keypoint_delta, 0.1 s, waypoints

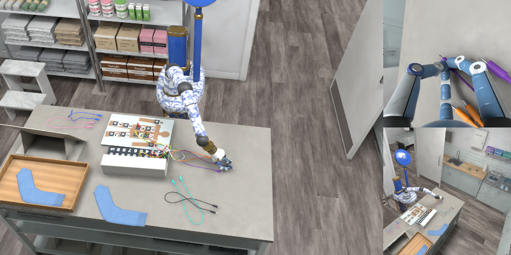R 256 1770 1191, 67 70 -23, -66 71 24, 0, tips 0 -5 143, 10 1 144, -9 1 145. Base. Camera 1796, 1 76 65, 100 -1 0

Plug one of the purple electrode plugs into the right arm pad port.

R500492500512488495488513504t500516489i474489480m527488478 B500500500
